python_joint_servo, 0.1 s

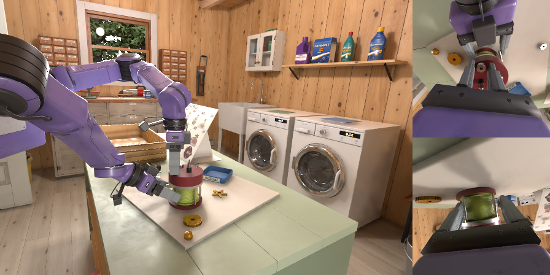R joints 100 -14 49 89 9 52 -76, 492 203 52, 66 50 -56, -60 80 0, 80. L joints 113 43 59 101 79 86 -139, 509 191 135, 0 0 -100, -24 97 0, 31. Torso joints 685. Base. Camera 651 -466 394, -7 97 -23, 100 8 4
right.servo_j([1.748, -0.248, 0.856, 1.557, 0.165, 0.908, -1.318])
right.gripper.move(0.080)
left.servo_j([1.974, 0.751, 1.029, 1.770, 1.379, 1.509, -2.433])
left.gripper.move(0.031)
torso.move(0.685)
base.move(0.000, 0.000, 0.000)

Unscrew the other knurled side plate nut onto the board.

right.servo_j([1.746, -0.247, 0.857, 1.557, 0.165, 0.909, -1.316])
right.gripper.move(0.071)
left.servo_j([1.978, 0.748, 1.022, 1.769, 1.385, 1.503, -2.694])
left.gripper.move(0.000)
